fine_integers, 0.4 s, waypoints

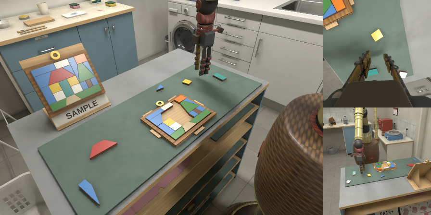R 562 -257 74, 0 1 -100, 87 -50 -1, 44. Camera 205 543 545, 46 -62 -63, -82 -57 -4
56210,-25672,7447,-27106,-15634,-105,4356

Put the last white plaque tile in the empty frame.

60503,-41467,5798,-28798,-12411,-133,4357
